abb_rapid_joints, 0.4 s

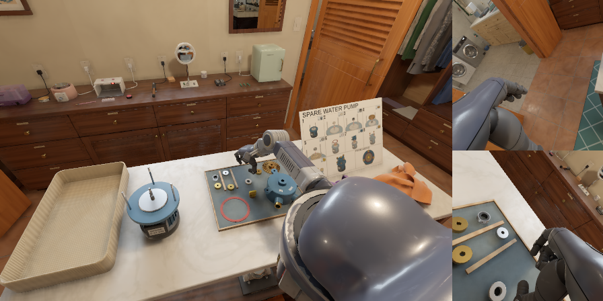R joints 81 53 -68 66 61 -58 -22, 486 -528 50, 0 0 -100, 100 -7 0, 27, tips 17 18 107, 16 76 107, 6 44 74, -10 40 66, -22 39 60. L joints 95 86 -59 113 76 -90 33, 379 443 316, 0 0 -100, -94 -35 -1, 96, tips 15 12 123, 21 -106 124, 4 -106 125, -13 -107 122, -28 -104 102. Torso joints 644. Base. Head -43 40. Camera 78 -41 661, 57 -53 -63, -68 -73 0
T_ROB_R: MoveAbsJ [80.7,53.4,-68.2,66.4,61.4,-57.8,-22.0], vmax, fine, tool0;
T_ROB_R: g_MoveTo 27.1;
T_ROB_R: Set_thumb [16.6,17.6,106.7];
T_ROB_R: Set_index [16.5,75.6,107.2];
T_ROB_R: Set_middle [6.3,43.9,74.2];
T_ROB_R: Set_ring [-10.0,40.3,66.2];
T_ROB_R: Set_little [-21.6,39.1,59.9];
T_ROB_L: MoveAbsJ [94.7,86.1,-59.5,112.5,75.7,-89.8,33.0], vmax, fine, tool0;
T_ROB_L: g_MoveTo 96.0;
T_ROB_L: Set_thumb [15.0,12.0,123.1];
T_ROB_L: Set_index [21.1,-105.7,124.2];
T_ROB_L: Set_middle [4.0,-106.2,125.3];
T_ROB_L: Set_ring [-12.5,-106.9,121.5];
T_ROB_L: Set_little [-28.1,-104.4,102.2];
Set_torso [644.3];
Set_base [0.0,0.0,0.0];
Set_head [-42.7,40.1];

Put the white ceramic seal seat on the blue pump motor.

T_ROB_R: MoveAbsJ [85.4,48.5,-70.3,77.7,44.2,-60.1,2.2], vmax, fine, tool0;
T_ROB_R: g_MoveTo 27.3;
T_ROB_R: Set_thumb [16.7,17.4,106.7];
T_ROB_R: Set_index [16.5,75.7,107.3];
T_ROB_R: Set_middle [6.3,43.9,73.6];
T_ROB_R: Set_little [-21.3,39.1,60.0];
T_ROB_L: MoveAbsJ [94.8,86.1,-59.4,112.5,75.7,-89.8,32.9], vmax, fine, tool0;
Set_base [-0.2,-0.1,0.0];
